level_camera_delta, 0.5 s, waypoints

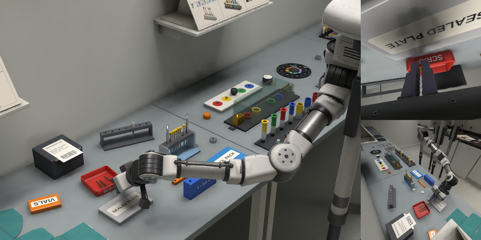R -185 999 1305, -46 70 55, -77 0 -64, 6. Base. Camera 1038, 0 51 86, 100 0 0

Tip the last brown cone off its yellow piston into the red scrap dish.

R503499496500500500494
